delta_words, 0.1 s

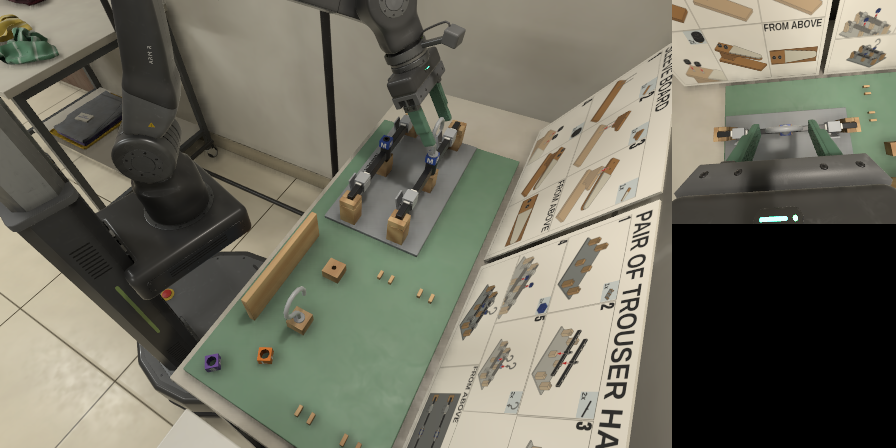R 158 457 580, 43 87 -25, -50 0 -86, 68. Base. Camera 630, -4 78 62, 100 5 0

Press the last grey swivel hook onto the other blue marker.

R left 16 up 26 near 8 tipaway 0 B500500500
